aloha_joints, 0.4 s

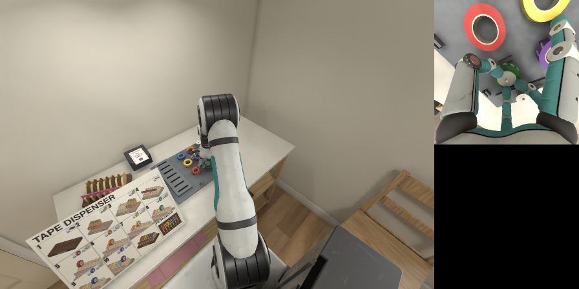R joints 31 43 95 -1 41 51, 546 -294 814, 0 -1 -100, 14 -99 1, 29, tips 0 -23 132, 100 -33 139, 14 18 132, -13 18 133, -105 -34 136. Torso joints 647. Base. Camera 4 129 1599, 54 -50 -68, -67 -74 0
[0.542, 0.755, 1.665, -0.009, 0.717, 0.890, 0.18, 0.000, -0.023, 0.132, 0.100, -0.033, 0.139, 0.014, 0.018, 0.132, -0.013, 0.018, 0.133, -0.105, -0.034, 0.136, 0.647, 0.000, 0.000, 0.000]

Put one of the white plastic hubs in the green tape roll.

[0.542, 0.755, 1.666, -0.009, 0.717, 0.890, 0.19, 0.000, -0.024, 0.132, 0.100, -0.033, 0.139, 0.015, 0.019, 0.133, -0.013, 0.019, 0.133, -0.105, -0.034, 0.136, 0.647, 0.000, 0.000, 0.000]
